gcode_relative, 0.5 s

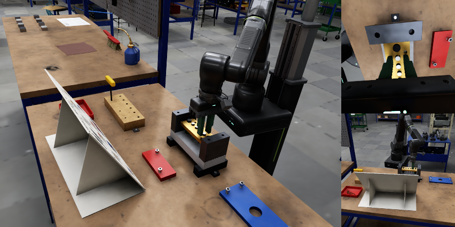R 471 299 126, 0 0 -100, 99 14 0, 22. Base. Camera 881 934 624, -35 -78 -51, -93 37 6

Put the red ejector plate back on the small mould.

G91 G1 X52.1 Y-5.2 Z17.6 A-0.1 B0.0 C0.0 S75.8
